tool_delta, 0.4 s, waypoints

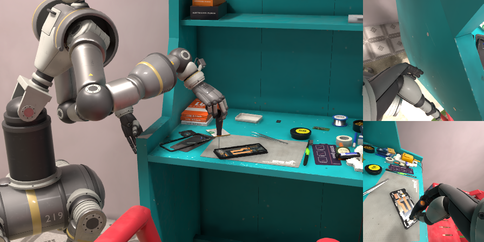R 94 537 1538, 18 97 19, 71 0 -70, 13, tips 13 25 104, 21 53 106, 6 50 105, -9 37 47, -18 35 43. L -156 679 1697, 25 41 -88, -31 -83 -47, 81, tips 13 10 103, 18 -89 104, 3 -89 105, -11 -90 102, -24 -88 86. Camera 1407, -1 34 94, 100 3 0

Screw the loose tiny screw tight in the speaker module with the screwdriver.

R500501500504499484487t504509498i497490496m500498499r500500500l500500500 L500500500
